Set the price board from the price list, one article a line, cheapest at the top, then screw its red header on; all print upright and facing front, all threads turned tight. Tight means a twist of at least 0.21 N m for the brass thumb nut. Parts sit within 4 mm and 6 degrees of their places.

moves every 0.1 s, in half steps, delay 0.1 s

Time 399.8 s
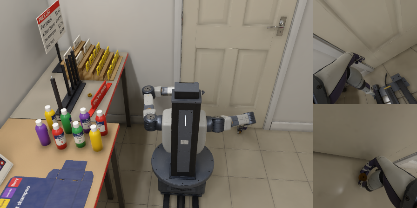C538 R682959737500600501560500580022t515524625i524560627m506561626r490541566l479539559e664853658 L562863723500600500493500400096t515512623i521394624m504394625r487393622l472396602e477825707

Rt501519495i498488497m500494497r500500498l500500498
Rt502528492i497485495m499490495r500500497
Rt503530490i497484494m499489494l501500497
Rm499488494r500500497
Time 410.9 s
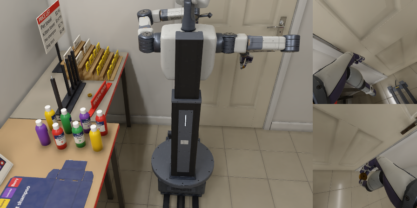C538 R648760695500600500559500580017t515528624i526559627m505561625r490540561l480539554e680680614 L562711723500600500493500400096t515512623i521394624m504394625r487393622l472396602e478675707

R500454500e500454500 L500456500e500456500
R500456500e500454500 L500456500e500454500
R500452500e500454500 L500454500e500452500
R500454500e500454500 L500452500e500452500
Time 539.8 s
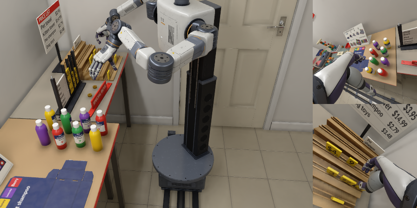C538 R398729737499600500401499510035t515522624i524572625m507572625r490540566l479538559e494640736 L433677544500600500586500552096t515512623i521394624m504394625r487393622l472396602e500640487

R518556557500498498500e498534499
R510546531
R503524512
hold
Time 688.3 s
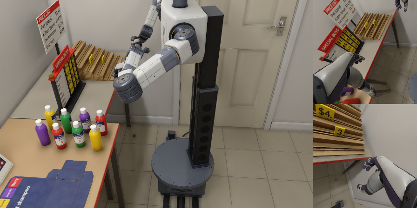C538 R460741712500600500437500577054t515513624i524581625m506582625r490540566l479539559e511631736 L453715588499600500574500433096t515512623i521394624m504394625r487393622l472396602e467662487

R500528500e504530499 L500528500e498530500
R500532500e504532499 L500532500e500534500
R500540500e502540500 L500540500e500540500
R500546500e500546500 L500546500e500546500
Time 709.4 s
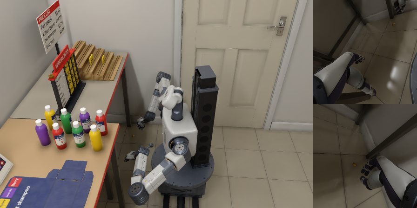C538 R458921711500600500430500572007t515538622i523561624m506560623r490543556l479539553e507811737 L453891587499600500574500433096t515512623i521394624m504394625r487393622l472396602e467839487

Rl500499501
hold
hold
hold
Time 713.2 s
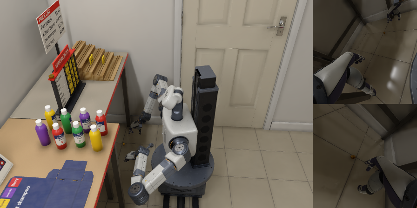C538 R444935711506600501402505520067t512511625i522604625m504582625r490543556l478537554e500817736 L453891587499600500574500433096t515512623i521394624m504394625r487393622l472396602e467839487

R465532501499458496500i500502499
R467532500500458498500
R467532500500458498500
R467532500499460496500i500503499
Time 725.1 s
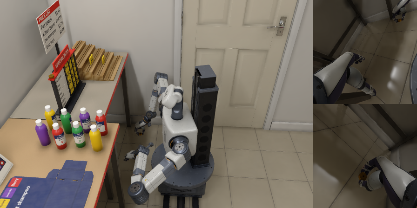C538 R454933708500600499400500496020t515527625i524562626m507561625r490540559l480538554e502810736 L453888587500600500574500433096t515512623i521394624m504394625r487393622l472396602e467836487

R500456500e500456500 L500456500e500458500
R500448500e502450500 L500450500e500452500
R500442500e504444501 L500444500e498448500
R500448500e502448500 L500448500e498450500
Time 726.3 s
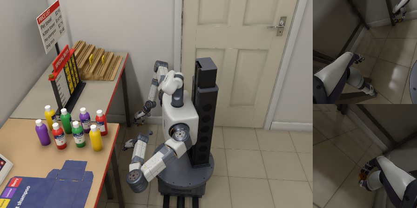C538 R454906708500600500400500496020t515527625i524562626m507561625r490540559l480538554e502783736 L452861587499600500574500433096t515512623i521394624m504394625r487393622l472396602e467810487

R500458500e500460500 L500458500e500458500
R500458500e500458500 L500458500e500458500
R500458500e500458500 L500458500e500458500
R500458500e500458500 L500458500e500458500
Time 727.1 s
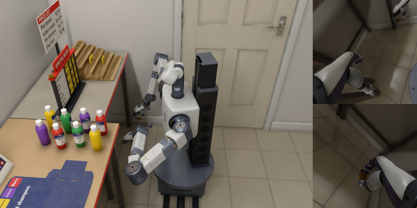C538 R454889708500600500400500496020t515527625i524562626m507561625r490540559l480538554e502767736 L452845587499600500574500433096t515512623i521394624m504394625r487393622l472396602e467793487

R500460500e500460500 L500460500e500460500
R500460500e500460500 L500460500e500460500
R500458500e502458500 L500458500e500460500
R500458500e502460500 L500460500e500460500
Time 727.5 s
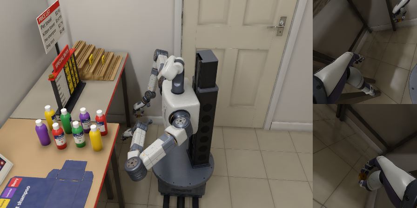C538 R454881708500600499400500496020t515527625i524562626m507561625r490540559l480538554e502759736 L452837587499600500574500433096t515512623i521394624m504394625r487393622l472396602e467786487

R500460500e500460500 L500460500e500460500
R500460500e498460500 L500460500e500460500
R500460500e498460500 L500460500e500460500
R500462500e500462500 L500462500e502462500
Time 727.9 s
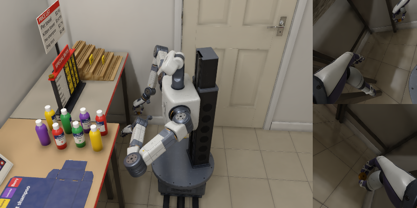C538 R454873708500600499400500496020t515527625i524562626m507561625r490540559l480538554e502751736 L452829587499600500574500433096t515512623i521394624m504394625r487393622l472396602e467777487

R500458500e500458500 L500458500e500458500
R500456500e500456500 L500456500e500458500
R500456500e500456500 L500458500e500456500
R500456500e500456500 L502456500e500456500
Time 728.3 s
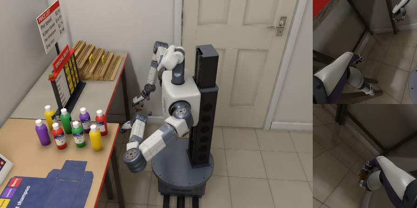C538 R454865708500600499400500496020t515527625i524562626m507561625r490540559l480538554e502743736 L452820587499600500574500433096t515512623i521394624m504394625r487393622l472396602e467769487

R500458500e500458500 L500458500e500458500
R500462500e500462500 L500462500e500460500
R500460500e500460500 L500460500e500460500
R500458500e500458500 L500458500e500458500
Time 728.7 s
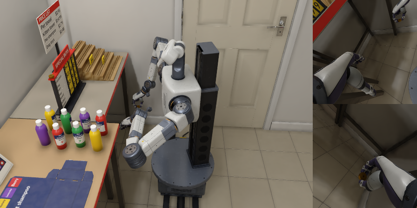C538 R454857708500600500400500496020t515527625i524562626m507561625r490540559l480538554e502734736 L452812587499600500574500433096t515512623i521394624m504394625r487393622l472396602e467761487

R500460500e500460500 L500460500e500460500
R500466500e498466500 L500468500e502464500
R500474500e494474500 L500476500e502470500
R500482500e496482499 L500484500e502480500
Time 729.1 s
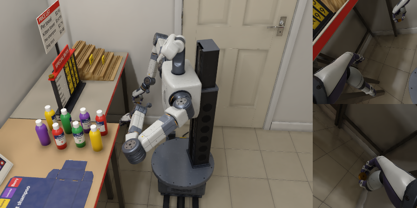C538 R454849708500600499400500496020t515527625i524562626m507561625r490540559l480538554e502727736 L453805587499600500574500433096t515512623i521394624m504394625r487393622l472396602e467753487

L500492500
hold
hold
hold
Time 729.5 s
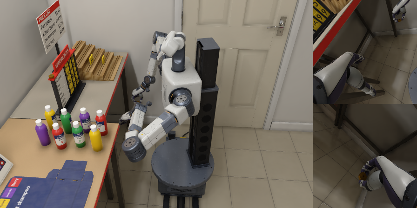C538 R454847708500600499400500496020t515527625i524562626m507561625r490540559l480538554e501725736 L453803588500600500574500433096t515512623i521394624m504394625r487393622l472396602e467751487

hold
R500496500 L500496500
R500490500e500490500 L500490500e500490500
R500482500e498482500 L500484500e502482500
R500476500e498476500 L500476500e502474500
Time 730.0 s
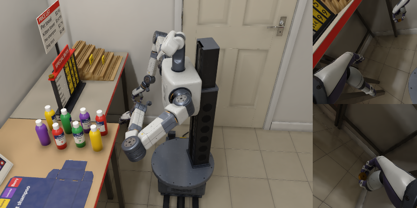C538 R454846708500600499400500496020t515527625i524562626m507561625r490540559l480538554e502724736 L453801588499600500574500433096t515512623i521394624m504394625r487393622l472396602e467750487

R500470500e500470500 L500470500e500468500
R500462500e500462500 L500462498e500462500
R500452500e502454500 L500454500e500456500
R502446500e502448500 L500446500e500450500
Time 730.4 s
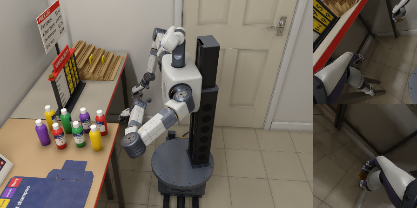C538 R454839708500600499400500496020t515527625i524562626m507561625r490540559l480538554e502718736 L453795587500600500574500433096t515512623i521394624m504394625r487393622l472396602e467744487

R500442500e504442499 L500440500e498444500
R500444500e502446500 L500444500e498446500
R500448500e502450500 L500450500e500450500
R500450500e502450500 L500450500e500452500
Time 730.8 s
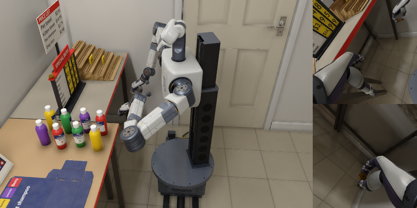C538 R454828708500600500400500496020t515527625i524562626m507561625r490540559l480538554e502707736 L452784587499600500574500433096t515512623i521394624m504394625r487393622l472396602e467733487

R500450500e502452500 L500450500e500452500
R500452500e500452500 L500452500e500452500
R500452500e500452500 L500454500e500452500
R500452500e500452500 L500452500e500452500
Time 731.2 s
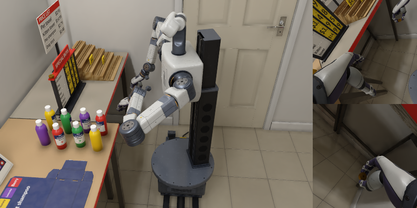C538 R454818708500600500400500496020t515527625i524562626m507561625r490540559l480538554e502697736 L452774587499600500574500433096t515512623i521394624m504394625r487393622l472396602e467724487

R500454500e500454500 L500454500e500454500
R500456500e498456500 L500456500e500456500
R500458500e498458500 L500460500e500458500
R500458500e500458500 L500458500e500458500
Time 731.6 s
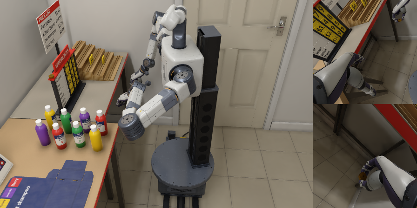C538 R454809708500600499400500496020t515527625i524562626m507561625r490540559l480538554e502688736 L452765587499600500574500433096t515512623i521394624m504394625r487393622l472396602e467715487

R500456500e500458500 L500456500e500458500
R500456500e500456500 L500456500e500458500
R500456500e500458500 L500458500e500456500
R500454500e502454500 L500454500e500454500
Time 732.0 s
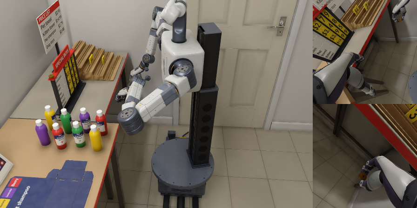C538 R454801708500600500400500496020t515527625i524562626m507561625r490540559l480538554e502680736 L452756587499600500574500433096t515512623i521394624m504394625r487393622l472396602e467706487

R500454500e500454500 L500454500e500454500
R500456500e498456500 L502456500e500456500
R500458500e498458500 L502458500e500458500
R500460500e500460500 L500458500e500458500
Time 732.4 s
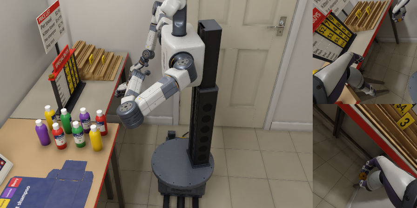C538 R454792708500600499400500496020t515527625i524562626m507561625r490540559l480538554e502671736 L453748587499600500574500433096t515512623i521394624m504394625r487393622l472396602e467697487

R500456500e502456500 L500456500e500456500
R500456500e500458500 L500458500e500456500
R500454500e500456500 L500456500e500456500
R500456500e500456500 L500456500e500456500
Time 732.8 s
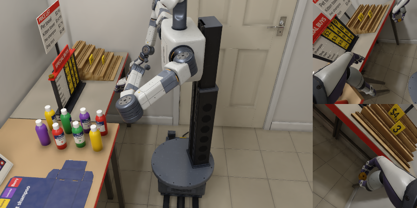C538 R454783708500600500400500496020t515527625i524562626m507561625r490540559l480538554e502662736 L453739587499600500574500433096t515512623i521394624m504394625r487393622l472396602e467689487

R500456500e500456500 L500456500e500458500
R500458500e500458500 L500458500e500458500
R500460500e500460500 L500460500e500460500
R500460500e500460500 L500460500e500458500
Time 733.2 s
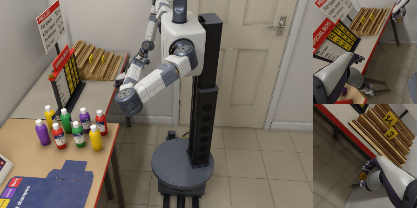C538 R454775708500600499400500496020t515527625i524562626m507561625r490540559l480538554e502654736 L453730587499600500574500433096t515512623i521394624m504394625r487393622l472396602e467680487

R500456500e500456500 L500456500e500456500
R500456500e500456500 L500456500e500456500
R500456500e500456500 L500456500e500458500
R500458500e500458500 L500458500e500458500
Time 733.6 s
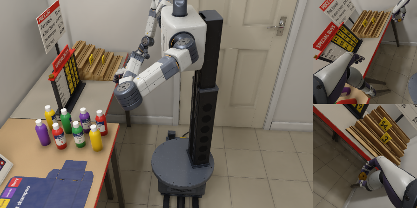C538 R454766708500600499400500496020t515527625i524562626m507561625r490540559l480538554e502645736 L453722587499600500574500433096t515512623i521394624m504394625r487393622l472396602e467672487

R500462500e498462500 L500464500e502460500
R500468500e494468500 L500470500e502464500
R500478500e494476500 L500478500e502474500
R500486500 L500486500e500482500
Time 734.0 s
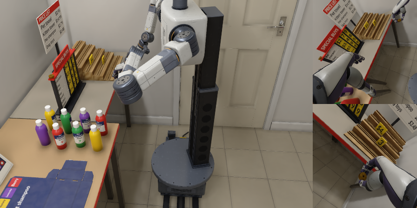C538 R454759708500600499400500496020t515527625i524562626m507561625r490540559l480538554e502637736 L453715588500600500574500433096t515512623i521394624m504394625r487393622l472396602e467664487

Le500492500
hold
hold
hold
R492494484
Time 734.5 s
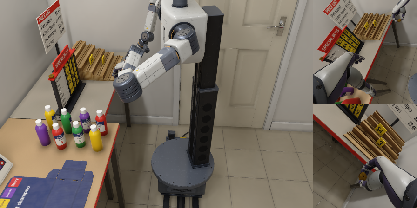C538 R454758708500600499400500496020t515527625i524562626m507561625r490540559l480538554e501636736 L453714588500600500574500433096t515512623i521394624m504394625r487393622l472396602e467662487

R481488464
R467482444500502500500
R458476432
R455474427502502500500
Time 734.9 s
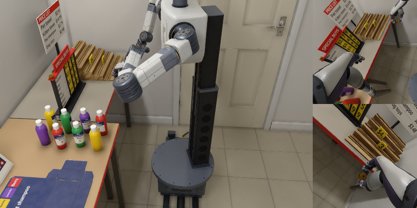C538 R451756703500600500400500496020t515527625i524562626m507561625r490540559l480538554e500637736 L453714588499600500574500433096t515512623i521394624m504394625r487393622l472396602e467662487

R452470425
R451466430 L500498500
R449462435
R446458439
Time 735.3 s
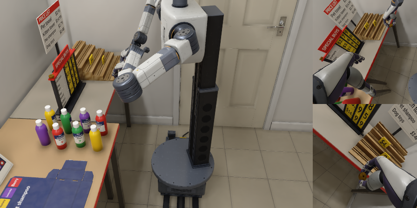C538 R442751688500600500400500497020t515527625i524562626m507561625r490540559l480538554e497641736 L453714588499600500574500433096t515512623i521394624m504394625r487393622l472396602e467662487

R445454444498498500500
R443448452498496500500
R440444459500494500500
R438440468500494502500
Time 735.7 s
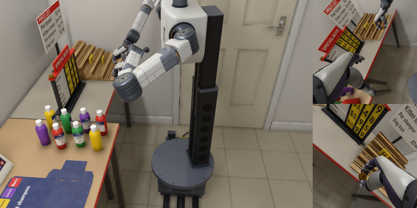C538 R431742677500600500400500496020t515527625i524562626m507561625r490540559l480538554e493645735 L453714588499600500574500433096t515512623i521394624m504394625r487393622l472396602e467662487

R437438472500492502500
R437434479500492500500
R438432483500492500500
R438432485500492500500
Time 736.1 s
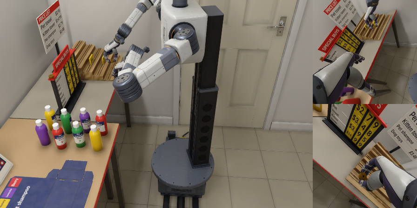C538 R418730671500600500400500491020t515527625i524562626m507561625r490540559l480538554e490647734 L453714588499600500574500433096t515512623i521394624m504394625r487393622l472396602e467662487

R439434486500492500500
R438434485500492500500
R439432486500492500500
R438432485500492500500
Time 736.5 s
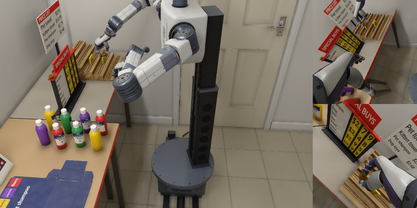C538 R406717668500600500401500485020t515527625i524562626m507561625r490540559l480538554e485648732 L453714588499600500574500433096t515512623i521394624m504394625r487393622l472396602e467662487

R439434486500492500500e459502484
R438434485500490502500
R437436487500488502500
R436444485500486500500
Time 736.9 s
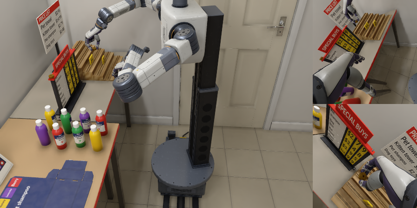C538 R394703665500600501402500479020t515527625i524562626m507561625r490540559l480538554e477649729 L453714588499600500574500433096t515512623i521394624m504394625r487393622l472396602e467662487

R435452485500482500500
R436464485500478500500
R441474486500476502500
R447484486499474502500
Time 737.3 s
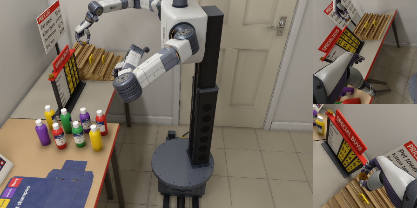C538 R381693662500600501405501467020t515527625i524562626m507561625r490540559l480538554e467651724 L453714588499600500574500433096t515512623i521394624m504394625r487393622l472396602e467662487

R454492489498474500500
R458496490500476500500 L500500500
R456496490500476500500
R456496488500476502500
